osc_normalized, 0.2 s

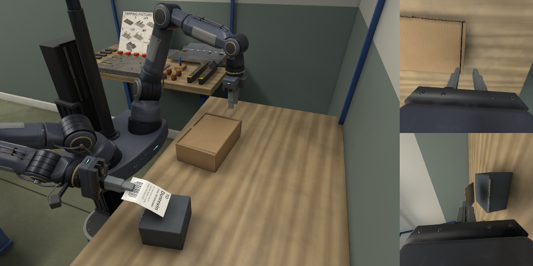R 421 -338 985, 93 30 -21, -20 -7 -98, 0. L 486 196 982, 0 0 -100, 1 100 0, 30. Base. Camera 809 -653 1471, -40 72 -57, 88 47 -3

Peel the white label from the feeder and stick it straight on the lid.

[0.054, 0.107, 0.181, -0.090, 0.281, -0.027, 1.00, -0.001, 0.000, 0.000, 0.000, 0.000, 0.000, 0.45, 0.000, 0.000, 0.000]
